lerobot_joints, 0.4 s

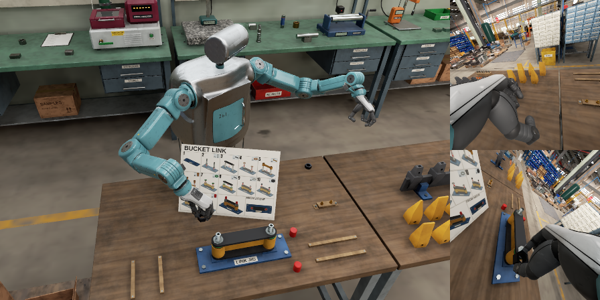R joints 29 65 -2 93 81 -77 -22, 489 -459 189, -1 0 -100, 89 46 -1, 13, tips 15 27 124, 16 66 126, 7 45 63. L joints 56 48 -10 79 65 -80 19, 601 404 262, 8 -45 -89, -99 -14 -2, 28, tips 16 -17 107, 16 -77 107, 7 -43 74. Torso joints 307. Base. Camera 1117 -940 1118, -57 54 -62, 67 74 2
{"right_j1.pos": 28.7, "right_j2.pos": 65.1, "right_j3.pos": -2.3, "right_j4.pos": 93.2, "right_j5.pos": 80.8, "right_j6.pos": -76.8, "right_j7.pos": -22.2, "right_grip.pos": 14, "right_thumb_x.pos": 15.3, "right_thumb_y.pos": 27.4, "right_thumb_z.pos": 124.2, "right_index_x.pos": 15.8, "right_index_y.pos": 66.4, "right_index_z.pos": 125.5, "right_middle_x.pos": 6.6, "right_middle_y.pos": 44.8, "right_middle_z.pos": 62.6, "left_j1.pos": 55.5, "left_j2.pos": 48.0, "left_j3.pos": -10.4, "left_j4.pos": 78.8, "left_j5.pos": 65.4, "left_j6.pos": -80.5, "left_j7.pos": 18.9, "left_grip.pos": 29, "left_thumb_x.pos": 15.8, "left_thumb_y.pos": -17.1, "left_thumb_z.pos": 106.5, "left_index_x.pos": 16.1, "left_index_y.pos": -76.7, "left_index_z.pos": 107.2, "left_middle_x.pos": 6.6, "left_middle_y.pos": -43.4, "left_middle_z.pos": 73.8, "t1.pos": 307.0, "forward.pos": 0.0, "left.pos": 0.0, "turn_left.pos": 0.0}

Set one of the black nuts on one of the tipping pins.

{"right_j1.pos": 57.3, "right_j2.pos": 51.8, "right_j3.pos": -16.5, "right_j4.pos": 68.2, "right_j5.pos": 73.5, "right_j6.pos": -84.1, "right_j7.pos": -36.3, "right_grip.pos": 0, "right_thumb_x.pos": 17.3, "right_thumb_y.pos": 47.1, "right_thumb_z.pos": 118.3, "right_index_x.pos": 18.8, "right_index_y.pos": 46.1, "right_index_z.pos": 118.5, "right_middle_x.pos": 6.6, "right_middle_y.pos": 44.9, "right_middle_z.pos": 62.6, "left_j1.pos": 55.5, "left_j2.pos": 48.1, "left_j3.pos": -10.2, "left_j4.pos": 79.1, "left_j5.pos": 65.5, "left_j6.pos": -80.6, "left_j7.pos": 19.0, "left_grip.pos": 30, "left_thumb_x.pos": 15.9, "left_thumb_y.pos": -17.0, "left_thumb_z.pos": 106.4, "left_index_x.pos": 16.2, "left_index_y.pos": -76.6, "left_index_z.pos": 107.2, "left_middle_x.pos": 6.6, "left_middle_y.pos": -43.5, "left_middle_z.pos": 73.9, "t1.pos": 306.2, "forward.pos": 0.0, "left.pos": 0.0, "turn_left.pos": 0.0}
